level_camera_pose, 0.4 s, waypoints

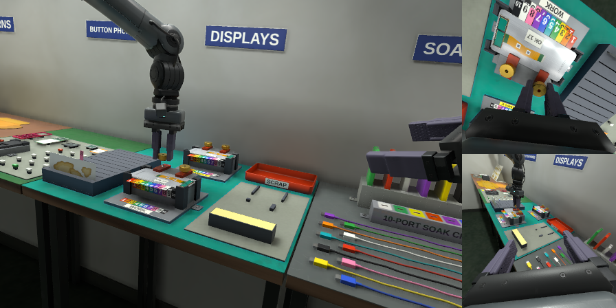R 241 66 390, -45 26 85, 76 -38 52, 94. L -160 218 758, 0 100 0, -100 0 9, 26. Base. Camera 316, 3 25 97, 99 -10 0
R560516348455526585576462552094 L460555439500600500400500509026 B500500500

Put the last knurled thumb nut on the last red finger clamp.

L460557439500600500400500509000
